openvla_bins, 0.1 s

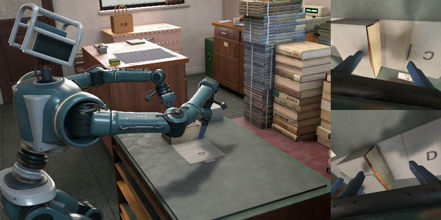R 138 76 1658, -20 83 52, 19 56 -81, 110. L 36 38 1802, 33 93 13, -13 -9 99, 110. Base. Camera 726, -5 -94 -34

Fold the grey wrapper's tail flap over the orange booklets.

123 131 125 138 125 119 255 128 128 128 128 128 128 255 128 128 128
